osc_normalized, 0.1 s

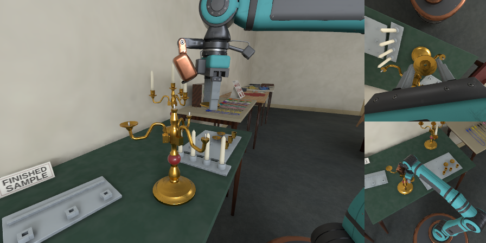R 390 267 332, 4 0 -100, -86 50 -4, 55. Base. Camera 67 605 411, 77 -58 -28, -60 -80 1

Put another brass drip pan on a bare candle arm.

[-0.052, 0.060, 0.018, 0.000, 0.000, 0.000, 0.19, 0.000, 0.000, 0.000]
